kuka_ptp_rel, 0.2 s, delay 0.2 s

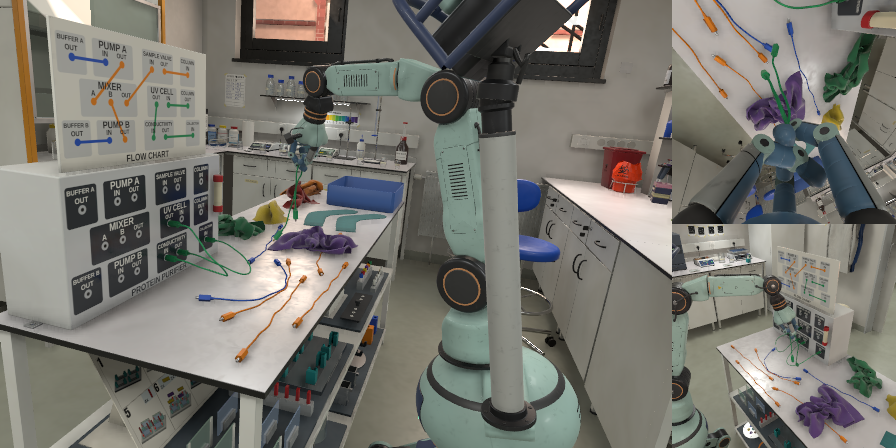R joints 23 -3 85 -5 68 25, 442 -206 283, 26 -27 -93, 65 -67 37, 18, tips 0 31 94, -4 -3 134, 13 -7 112. Torso joints 145. Base. Camera 10 928 455, 27 -93 -25, -95 -29 8

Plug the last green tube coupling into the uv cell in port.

PTP_REL {A1 2.05, A2 -0.50, A3 1.65, A4 1.12, A5 -1.25, A6 -2.20}
GRIP(22.3)
